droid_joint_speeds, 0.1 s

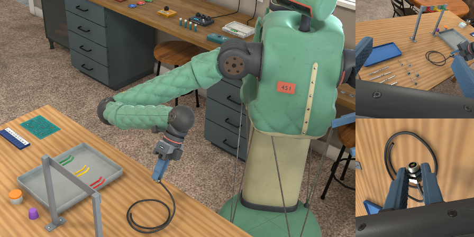R joints 5 62 2 142 -136 111 152, 542 -465 900, 41 -31 -86, -79 36 -50, 19. L joints 62 32 -28 114 -87 65 -7, 730 44 1254, 25 -93 -26, -96 -26 0, 110. Torso joints 568. Camera 1790 -260 1978, -82 -9 -56, -13 99 2

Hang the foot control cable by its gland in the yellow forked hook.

[0.16, 0.61, -0.32, -0.01, -0.05, -0.35, -0.28, 1.00, 0.03, -0.01, 0.00, -0.01, 0.01, 0.01, 0.01, 0.00, -0.019]
